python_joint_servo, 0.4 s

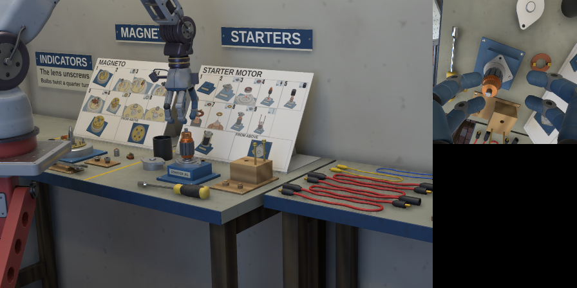R joints 33 42 101 -2 38 -23, 659 -314 159, -2 -1 -100, 99 -15 -2, 53, tips 18 -35 135, 18 35 135, -18 35 135, -18 -35 134. Torso joints 555. Base. Camera -1269 -725 573, 96 16 -24, 15 -99 -4
arm.servo_j([0.579, 0.726, 1.770, -0.030, 0.661, -0.404])
arm.gripper.move(0.053)
arm.move_thumb(0.018, -0.035, 0.135)
arm.move_index(0.018, 0.035, 0.135)
arm.move_middle(-0.018, 0.035, 0.135)
arm.move_ring(-0.018, -0.035, 0.134)
torso.move(0.555)
base.move(0.000, 0.000, 0.000)

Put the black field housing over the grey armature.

arm.servo_j([0.412, 0.871, 1.542, -0.018, 0.740, -0.248])
arm.gripper.move(0.057)
arm.move_thumb(0.018, -0.036, 0.136)
arm.move_index(0.018, 0.037, 0.137)
arm.move_middle(-0.018, 0.036, 0.137)
arm.move_ring(-0.018, -0.037, 0.136)
